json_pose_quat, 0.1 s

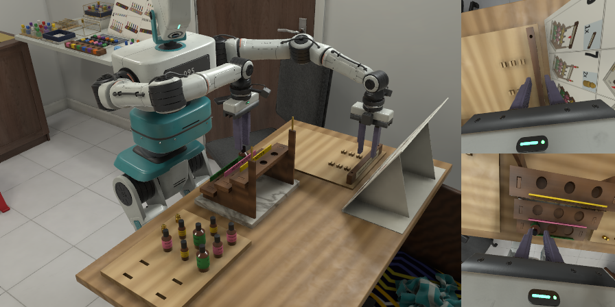R 339 36 152, 0 0 -100, 8 -100 0, 29. L 619 367 72, 0 0 -100, 100 7 0, 36. Base. Camera 1242 -1005 922, -58 64 -51, 75 66 -3
{"right": {"position": [0.339, 0.036, 0.152], "rotation": [0.001, 0.999, 0.039, 0.002], "gripper": 0.029}, "left": {"position": [0.619, 0.367, 0.072], "rotation": [0.002, -0.682, -0.731, 0.000], "gripper": 0.036}, "base": [0.000, 0.000, 0.000]}

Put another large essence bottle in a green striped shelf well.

{"right": {"position": [0.353, 0.002, 0.160], "rotation": [0.001, 0.999, 0.039, 0.001], "gripper": 0.034}}
